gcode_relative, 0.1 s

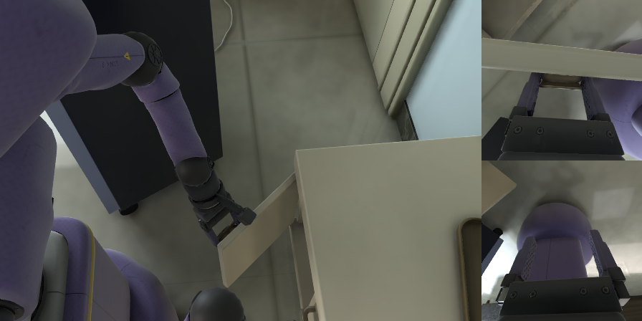R 326 -72 446, 0 0 -100, 0 -100 0, 68. L 343 162 299, 27 -33 -90, -77 -63 0, 52. Camera 350 -199 1207, 3 50 -87, 100 -9 -1

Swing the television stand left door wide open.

T2 G91 G1 X-6.1 Y12.3 Z-0.1 A0.4 B-0.1 C-4.2 S41.9
